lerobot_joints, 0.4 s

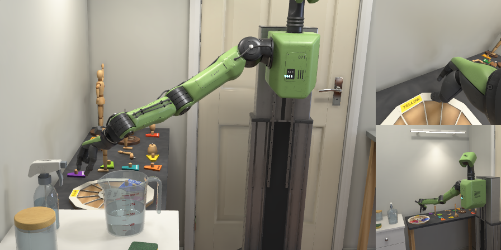R joints 26 52 47 -79 118, 393 -748 75, 23 -32 -92, -73 -68 5, 22, tips 15 21 124, 15 72 125, 6 43 74, -10 40 66. Torso joints 715. Base. Camera 1885 -336 651, -96 -3 -26, -4 100 2
{"j1.pos": 25.9, "j2.pos": 51.8, "j3.pos": 46.9, "j4.pos": -79.5, "j5.pos": 117.8, "grip.pos": 23, "thumb_x.pos": 15.3, "thumb_y.pos": 20.9, "thumb_z.pos": 124.4, "index_x.pos": 15.1, "index_y.pos": 72.4, "index_z.pos": 125.3, "middle_x.pos": 6.4, "middle_y.pos": 43.1, "middle_z.pos": 73.8, "ring_x.pos": -9.9, "ring_y.pos": 40.1, "ring_z.pos": 66.1, "t1.pos": 714.9, "forward.pos": 0.0, "left.pos": 0.0, "turn_left.pos": 0.0}

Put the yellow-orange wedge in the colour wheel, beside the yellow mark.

{"j1.pos": 25.5, "j2.pos": 51.9, "j3.pos": 47.4, "j4.pos": -79.7, "j5.pos": 118.0, "grip.pos": 23, "thumb_x.pos": 15.3, "thumb_y.pos": 21.1, "thumb_z.pos": 124.4, "index_x.pos": 15.0, "index_y.pos": 72.7, "index_z.pos": 125.4, "middle_x.pos": 6.3, "middle_y.pos": 43.2, "middle_z.pos": 74.1, "ring_x.pos": -9.9, "ring_y.pos": 40.2, "ring_z.pos": 65.9, "t1.pos": 714.9, "forward.pos": 58.0, "left.pos": -4.9, "turn_left.pos": -10.1}
